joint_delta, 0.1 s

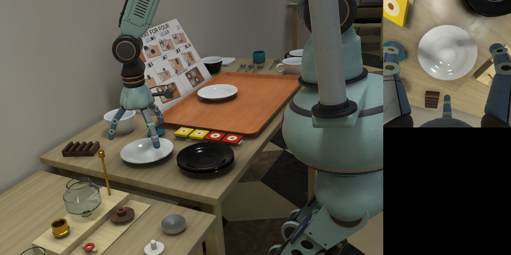R joints -25 39 106 -6 29 -60, 424 207 833, 0 0 -100, 0 100 0, 142, tips 0 -91 141, 78 46 142, -79 46 142. Torso joints 285. Base. Camera -252 1000 1305, 49 -77 -41, -86 -50 -11

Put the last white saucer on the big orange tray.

R501503501500496499500t500499500i500500500m500500500
